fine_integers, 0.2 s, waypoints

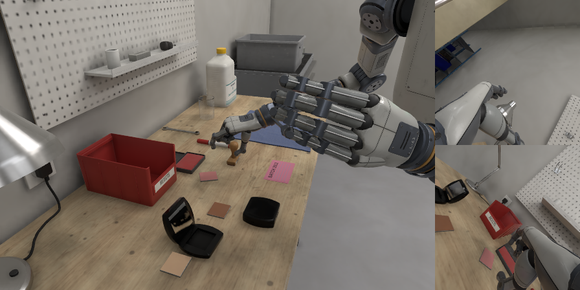R 345 -410 90, 37 -25 -89, 89 -18 42, 40, tips 15 9 116, 15 85 118, 6 43 74, -10 40 66, -22 39 59. L 453 54 411, 58 -80 13, -70 -58 -42, 96, tips 15 12 123, 21 -106 124, 4 -106 125, -13 -107 122, -28 -104 102. Camera 679 344 528, -34 -82 -45, -92 39 -2
34503,-41025,8979,21196,16598,1913,4048,1493,855,11619,1537,8491,11782,593,4314,7447,-1027,4021,6608,-2167,3865,5920,45271,5392,41098,14250,-11837,20511,9600,1501,1195,12310,2112,-10563,12425,397,-10616,12531,-1257,-10692,12153,-2815,-10436,10223

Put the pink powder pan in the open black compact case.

34974,-41237,8499,21503,16832,1797,4078,1437,916,11654,1540,8499,11781,594,4333,7382,-1036,4029,6596,-2144,3865,5915,45287,5380,41089,14252,-11840,20509,9600,1501,1195,12310,2112,-10563,12425,397,-10616,12531,-1257,-10692,12153,-2815,-10436,10223
